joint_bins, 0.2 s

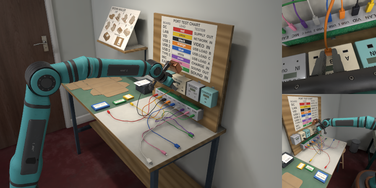R joints 7 13 88 3 32 -3, 945 -109 201, 71 -7 -70, 10 99 0, 16. Base. Camera -30 -951 781, 58 68 -44, 76 -65 -1

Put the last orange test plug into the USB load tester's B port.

128 130 125 128 129 128 0 128 128 128
